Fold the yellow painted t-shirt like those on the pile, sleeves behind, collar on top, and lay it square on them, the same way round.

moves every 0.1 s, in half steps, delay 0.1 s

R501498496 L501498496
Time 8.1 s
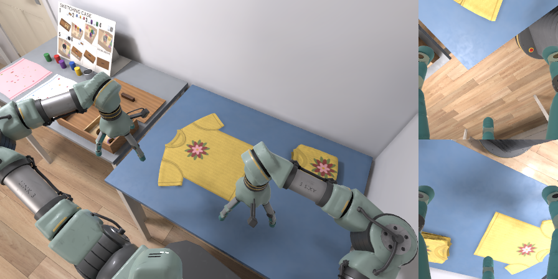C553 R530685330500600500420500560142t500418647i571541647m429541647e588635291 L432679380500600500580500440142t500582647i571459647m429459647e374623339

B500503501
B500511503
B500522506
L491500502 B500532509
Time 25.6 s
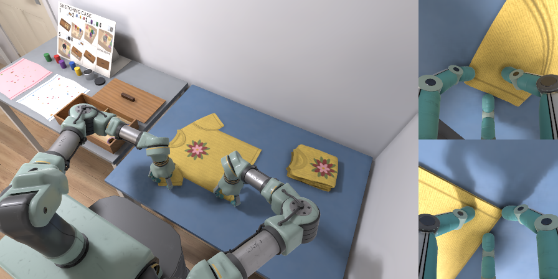C553 R522749369500600501451500413040t500472646i525514646m476514646e559667313 L457749386500600500550500587040t500528647i524486647m476486646e391679406

R497502495t500514495i483490492m517490492 Lt500485494i482510491
Rt500512496i487492494m514492493 L498500498t500490497i489506495m511506495
R499498496t500505500i496497500m505497499 L498500498t500499501i498500501m502501501
R499500496t500500501i500501502m501501502 L498502498t500502503i501498503m499499503
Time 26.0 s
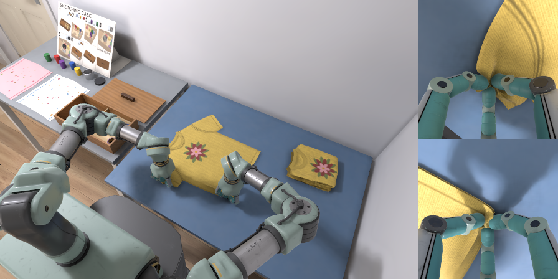C553 R522750369500600500451500413004t500487641i508504639m492503639e558667313 L457750386500600500550500587005t500513641i508496639m491496640e391679406

R500502498t500498502i501502503m499502503 L498504498t500503503i502498503m498498503
R498506498t500498502i503503503m498502503 L498506498i503498503m498498503
Rt500497503i504503503m497502503 Lt500504502i503498502m497498502
Rm496502502 L498506498t500504503i503498502m497498502
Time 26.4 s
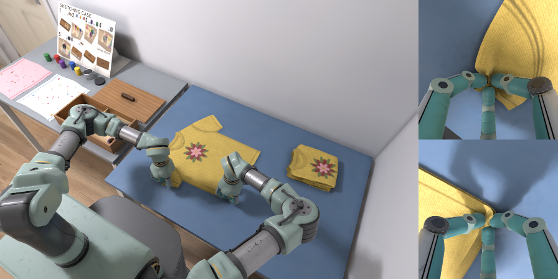C553 R522750369500600500451500413007t500487642i510506643m491505642e558667313 L457750386500600500550500587008t500513643i510494643m490494643e391680406

Rt500496503i503502502m496502502 L498504498m496497502
R500506498t500495502m496502502 Lt500505503i504498502
R500504498t500493503i504502502m494503503 Lt500507503i505497503m495497503
Rt500491503i506503502m492504503 Lt500508503i507495503m493496503
Rt500491503i507504502m491505503 L498504500t500509503i508495503m493496503
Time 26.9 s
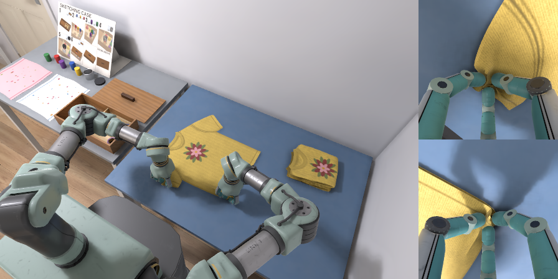C553 R522750369500600501451500413011t500487643i513507645m489506644e558667313 L457750386500600500550500587011t500514644i512494644m488493644e391679406

Rt500491503i507504502m491505503 Lt500509503i508495503m492495503
Rt500491503i506503502m491505503 L498504500t500508503i508495503m492495503
R498506498t500498502i499499500m499500501 Lt500505503i506497503m495497503
R498504498t500503499i492496497m506497498 Lt500501501i499501500m501500500
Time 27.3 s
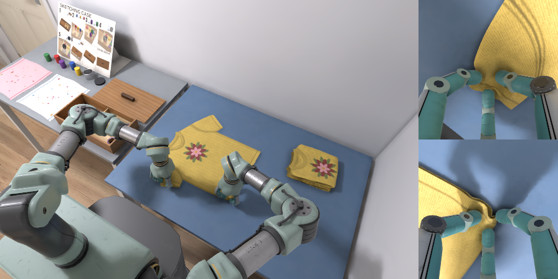C553 R522749369500600501451500413023t500481645i518510646m484509645e558667313 L457749386500600500550500587023t500520645i516490646m483490645e391679406

Rt500509497i486492493m513493494 L498506498t500495498i493504497m507504497
Rt500511495i484491491m515491492 L498504498t500491496i488507494m512507494
Rt500513494i484490490m517490490 Lt500487494i483510491m516510491
Rt500509496i488493493m512493493 Lt500486493i483510489m517510489
